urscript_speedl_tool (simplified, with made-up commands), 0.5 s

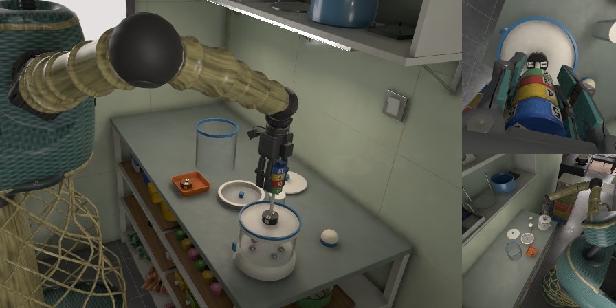R 152 602 996, 0 100 0, 73 0 68, 45. Base. Camera 884, 3 47 88, 100 -7 0

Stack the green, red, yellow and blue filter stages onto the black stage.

speedl(in_tool([0.001, 0.000, 0.115, 0.00, 0.00, 0.00]), a=5)
rq_move(174)
set_base([0.000, 0.000, 0.000])
